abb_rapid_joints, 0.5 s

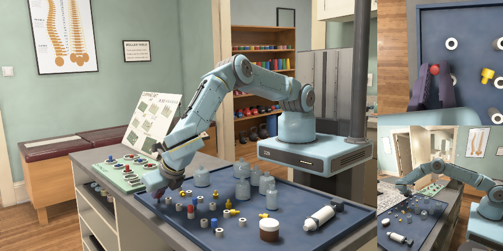R joints -6 68 17 59 -79 82 -83, 734 48 40, 10 -56 -82, -98 -18 0, 14. Torso joints 519. Base. Camera 1108 762 373, -55 -81 -18, -82 57 -6
MoveAbsJ [-6.0,67.8,17.0,59.0,-79.2,82.2,-82.7], vmax, fine, tool0;
g_MoveTo 13.6;
Set_torso [519.4];
Set_base [0.0,0.0,0.0];

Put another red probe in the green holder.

MoveAbsJ [-4.9,65.3,17.0,61.2,-78.9,82.0,-83.3], vmax, fine, tool0;
g_MoveTo 9.1;
Set_base [0.1,-0.1,0.0];
